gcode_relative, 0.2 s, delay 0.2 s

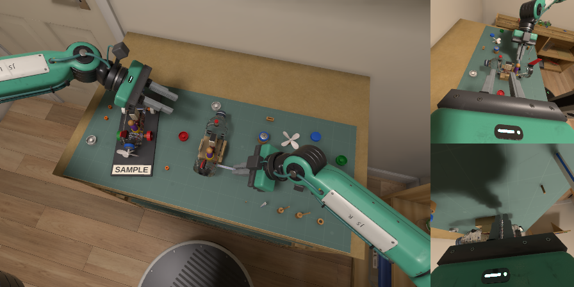R 484 129 45, -23 61 -76, -93 -36 0, 5. L 498 353 175, 31 -82 -48, -94 -35 1, 30. Base. Camera 306 61 700, 29 24 -93, 58 -82 -3

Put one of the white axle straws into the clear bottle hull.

T1 G91 G1 X-1.0 Y4.0 Z0.0 A0.0 B0.0 C0.0 S4.3
